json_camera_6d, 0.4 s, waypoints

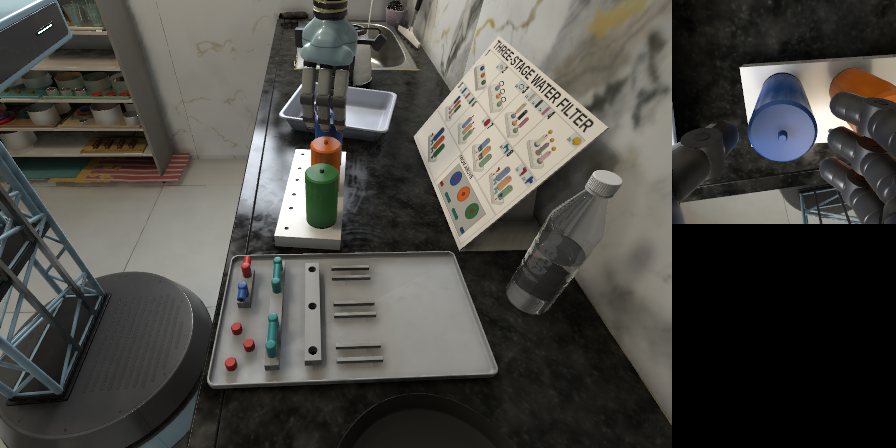R -13 -238 761, -2 73 68, -17 67 -72, 72, tips 0 -49 176, 30 43 178, 0 46 178, -30 43 178. Base. Camera 516, 3 -72 -69
{"arm": {"position": [-0.013, -0.238, 0.761], "rotation": [0.986, 0.128, -0.110, -0.168, 0.673, -0.720], "gripper": 0.072, "thumb": [0.000, -0.049, 0.176], "index": [0.030, 0.043, 0.178], "middle": [0.000, 0.046, 0.178], "ring": [-0.030, 0.043, 0.178]}, "base": [0.000, 0.000, 0.000]}

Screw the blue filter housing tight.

{"arm": {"position": [-0.012, -0.238, 0.760], "rotation": [0.807, -0.399, 0.435, 0.590, 0.565, -0.577], "gripper": 0.068, "thumb": [0.000, -0.046, 0.176], "index": [0.030, 0.044, 0.178], "middle": [0.000, 0.045, 0.178], "ring": [-0.030, 0.044, 0.178]}, "base": [0.000, 0.000, 0.000]}
